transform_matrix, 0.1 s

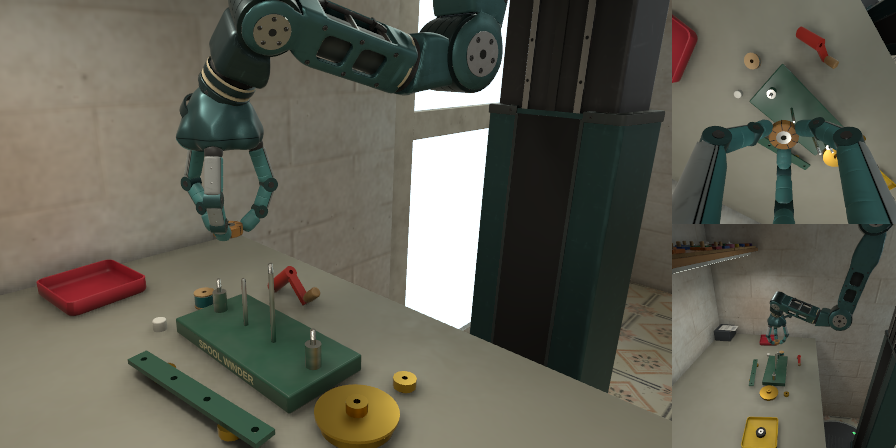R 429 -73 156, 0 1 -100, -45 90 0, 31, tips 0 -24 152, 20 12 151, -20 12 151. Base. Camera 628 484 340, -51 -80 -31, -84 54 0
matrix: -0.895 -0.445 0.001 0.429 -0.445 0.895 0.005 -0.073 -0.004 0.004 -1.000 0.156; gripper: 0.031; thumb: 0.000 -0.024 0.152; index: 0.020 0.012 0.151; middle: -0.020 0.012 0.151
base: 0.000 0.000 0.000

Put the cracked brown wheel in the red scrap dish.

matrix: -0.931 -0.365 -0.003 0.446 -0.365 0.931 -0.002 -0.120 0.004 -0.001 -1.000 0.184; gripper: 0.016; thumb: 0.000 -0.016 0.149; index: 0.009 0.005 0.146; middle: -0.008 0.005 0.146
